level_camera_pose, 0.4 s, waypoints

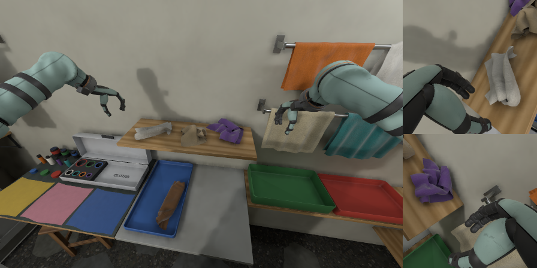R 276 270 414, 0 100 1, -8 -1 100, 44, tips 13 11 105, 17 68 105, 4 67 105. L -346 269 529, 0 100 1, -52 1 -85, 44, tips 13 -11 105, 17 -68 105, 4 -67 105. Base. Head 9 36. Camera 770, 0 59 81, 100 0 0
R569568354500600501492499600044t500500500i500500500m500500500 L414567382500600501448501415044t500500500i500500500m500500500 B500500500 E500500

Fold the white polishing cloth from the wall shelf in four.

R569568355500600501492499600044 L429570387495600505431501428042t500499500i500501500m500501500
